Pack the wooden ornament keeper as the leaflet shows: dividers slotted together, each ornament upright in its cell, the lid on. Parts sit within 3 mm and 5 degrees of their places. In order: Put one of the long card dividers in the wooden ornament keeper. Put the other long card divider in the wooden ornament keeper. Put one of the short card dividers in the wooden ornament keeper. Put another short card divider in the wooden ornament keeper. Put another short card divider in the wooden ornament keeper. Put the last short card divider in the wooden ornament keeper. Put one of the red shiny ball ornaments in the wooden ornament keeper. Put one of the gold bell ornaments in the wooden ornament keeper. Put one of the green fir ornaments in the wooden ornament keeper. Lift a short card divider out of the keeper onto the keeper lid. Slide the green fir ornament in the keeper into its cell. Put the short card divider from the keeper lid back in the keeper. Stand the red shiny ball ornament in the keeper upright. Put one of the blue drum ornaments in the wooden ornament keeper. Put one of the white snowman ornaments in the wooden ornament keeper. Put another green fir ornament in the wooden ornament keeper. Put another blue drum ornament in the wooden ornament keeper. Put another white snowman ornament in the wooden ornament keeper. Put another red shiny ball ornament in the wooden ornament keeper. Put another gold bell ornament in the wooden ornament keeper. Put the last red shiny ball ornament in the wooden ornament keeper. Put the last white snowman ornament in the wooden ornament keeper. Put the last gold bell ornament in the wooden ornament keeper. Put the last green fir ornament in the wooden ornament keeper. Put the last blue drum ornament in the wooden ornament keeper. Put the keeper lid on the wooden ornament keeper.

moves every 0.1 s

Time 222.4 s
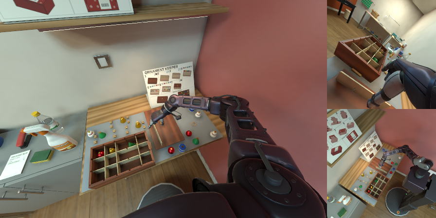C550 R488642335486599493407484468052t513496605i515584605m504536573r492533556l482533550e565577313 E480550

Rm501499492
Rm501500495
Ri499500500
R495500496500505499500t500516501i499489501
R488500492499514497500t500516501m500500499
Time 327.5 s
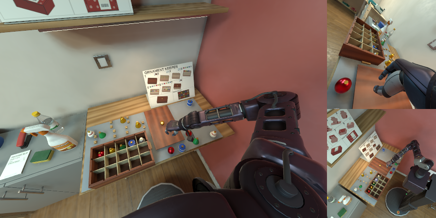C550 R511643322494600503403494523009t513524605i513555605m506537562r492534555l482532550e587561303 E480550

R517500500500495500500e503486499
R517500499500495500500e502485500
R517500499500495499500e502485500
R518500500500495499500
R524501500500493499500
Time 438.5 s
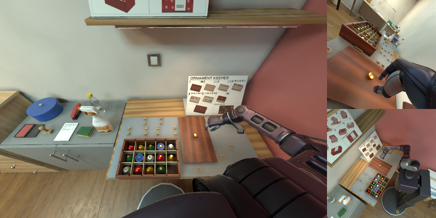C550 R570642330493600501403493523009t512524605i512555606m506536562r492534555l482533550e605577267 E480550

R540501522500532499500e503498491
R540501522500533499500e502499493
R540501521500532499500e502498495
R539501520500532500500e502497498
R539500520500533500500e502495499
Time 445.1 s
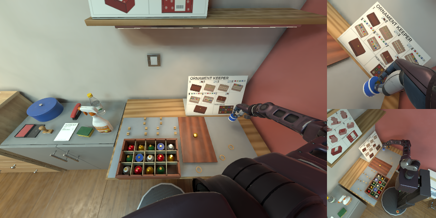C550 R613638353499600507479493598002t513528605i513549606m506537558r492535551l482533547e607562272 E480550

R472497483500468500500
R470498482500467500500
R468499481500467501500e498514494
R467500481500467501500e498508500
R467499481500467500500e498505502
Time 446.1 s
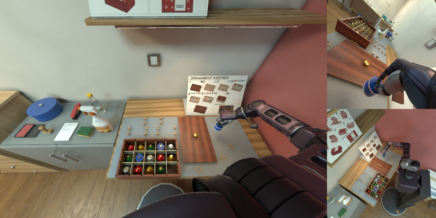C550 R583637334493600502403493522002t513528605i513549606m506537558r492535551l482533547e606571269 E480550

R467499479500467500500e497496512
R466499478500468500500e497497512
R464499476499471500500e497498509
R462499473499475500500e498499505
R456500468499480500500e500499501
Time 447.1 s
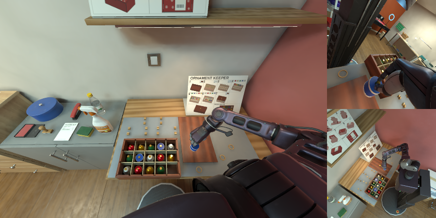C550 R539637302494600496417493445002t513528605i513549606m506537558r492535551l482533547e604573274 E480550

R446500459500484500500e484527511
R446500459500484500500e480523519
R450499462499485501500e477520523
R456500467499487501500e476520522
R467505474499490500500e478517518
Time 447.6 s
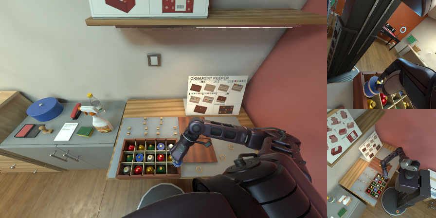C550 R515637284495600495433493426002t513528605i513549606m506537558r492535551l482533547e593587283 E480550

R477511482500493500500e483513513
R487515490e490507507
R494515495e495504502
R498510498
R499504499
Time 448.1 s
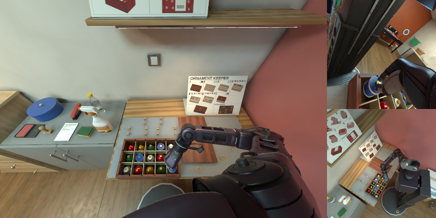C550 R511644280495600494437493423002t513528605i513549606m506537558r492535551l482533547e588591286 E480550

hold
R499500500
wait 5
R500500500
R500501500
hold
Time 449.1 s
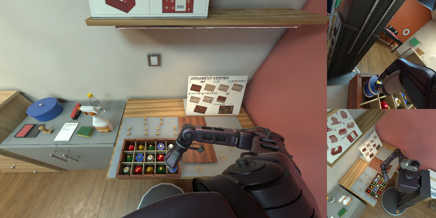C550 R511644280495600494437493423002t513528605i513549606m506537558r492535551l482533547e588591286 E480550

R499500500
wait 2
R499507500499500500500
R499515500498500501500
R499522499498500501500
R499525499
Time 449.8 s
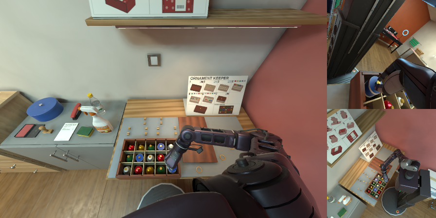C550 R511649280494600492437490423002t513528605i513549606m506537558r492535551l482533547e587593285 E480550

R499522499
R499516500500500500500
R499510499
R499507499
R499504500
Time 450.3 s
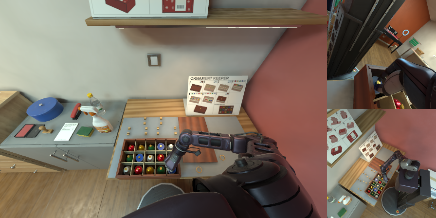C550 R511657280494599492437490423002t513528605i513549606m506537558r492535551l482533547e585596284 E480550

hold
hold
Rt501504499i501496499l500501499
Rt500501500i500499500l500500499
R499499499t500499500i500501500l500500501
Rt500497500i500503500l500499501
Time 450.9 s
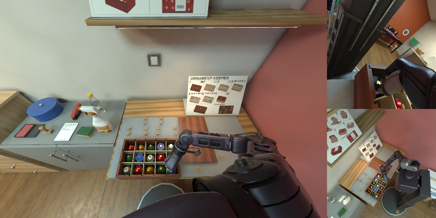C550 R511657280494599492437490423003t513528605i513550607m506537558r492535551l482533547e585596284 E480550

Rt500495500i499505500
Rt500495500i499506499m500500502r500500502l500500501
Rt500499500i499503499m500499503r500499503
Ri500501499l500500501
Rm500500502l500500501
Ri500499500r500500502l500500501
Rm500501501l500500501
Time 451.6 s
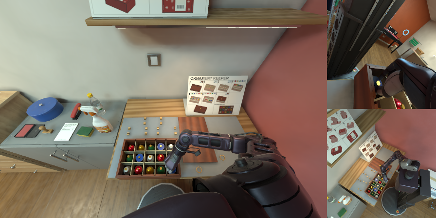C550 R511657280494599492437490423009t513524605i513555605m506536561r492534554l482533549e585596284 E480550

hold
hold
R499493500
R499485500
R499475500
R499470500
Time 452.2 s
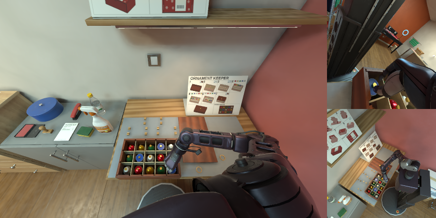C550 R511652280494599492437490423009t513524605i513554606m506537562r492534556l482533550e586594285 E480550

R499473500
R500480499
R499489499
hold
hold
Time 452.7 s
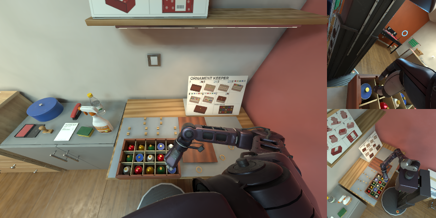C550 R511643280494600492437490423009t513524605i513554606m506537562r492534556l482533550e588591286 E480550

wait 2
Rt500497501i500505501m499500504
Rt500486502i501516502m499502518
Rt500474500i503526500m498519535
Rt500471498i506527498m498546537
Rt500479497i505519497m500545523
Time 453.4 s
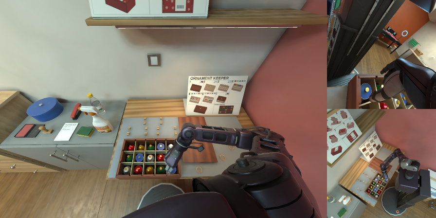C550 R511643280494599492437490423043t513506606i515575607m504546591r492534556l482533550e588591286 E480550

Rt500489497i504509497m502533506
Rm502515500
hold
Rt500499500
hold
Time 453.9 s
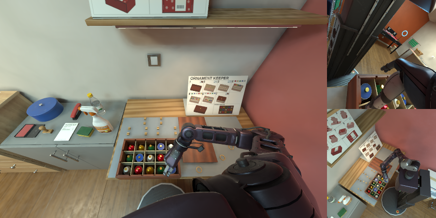C550 R511643280494599492437490423081t513489603i519586605m505590606r492534556l482533550e588591286 E480550

hold
R505500506500505500500t500512502i501495500m500493500
R511500514500511499500i501490500m500488500
R520500524500520499500t500514500m500489499
R527500531500526499500t500509499i500496498m500489499
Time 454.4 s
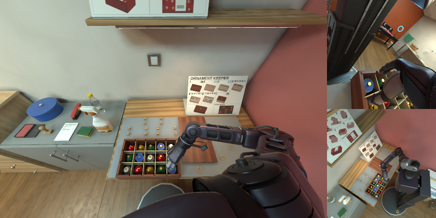C550 R515643285494600492426490433063t513502605i520575606m505579605r492534556l482533550e593586284 E480550

R531500537501530499500t500509500i500493499m500488500
R532500538501531499500t500507500i500490500m500489501
R532500538501531499500t500506500i500495500m500495500
R532500539501532498500i500496500m500497500
R531500538501532498500t500509499i499496499m500495499r499500499
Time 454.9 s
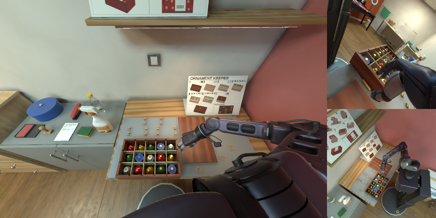C550 R531643305493600497402492481042t513513604i520567605m505567605r492534556l482533550e603569280 E480550

R532500538500532499500t500501500i500498500m500498500r499500500
R532500538501531499500t501509499i500495500m500495499r500500499
R531500536501530498500t500497500i500501500m500501500r500499500
R525501530501529498500i500501500
R519503524501527499500r500500501
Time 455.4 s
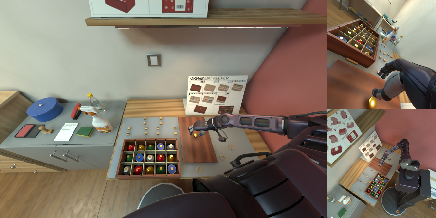C550 R547643323495600501406495534036t513516604i520564605m505564605r492533555l482533550e605559278 E480550

R514510519501518499500
R512517515500509499500
R507520509
R502518504
R499511501
